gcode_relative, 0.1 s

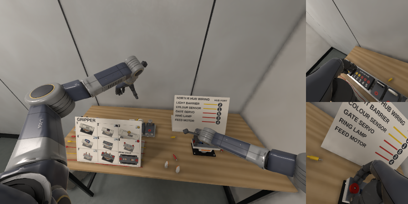R 602 -162 97, -1 1 -100, 99 -10 -1, 30, tips 15 24 124, 21 71 125, 6 68 125, -10 41 60, -22 40 55. L 636 285 384, 13 -8 -99, -36 -93 3, 96, tips 15 12 123, 21 -106 124, 4 -106 125, -13 -107 122, -28 -104 102. Base. Camera 120 20 755, 77 18 -61, 22 -98 0

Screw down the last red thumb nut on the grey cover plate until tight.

T1 G91 G1 X0.0 Y-0.2 Z1.0 A0.0 B0.1 C1.5 S29.2
T1 M100 (index) 1.6 -0.9 0.1
T1 M100 (little) 0.4 -0.9 0.8
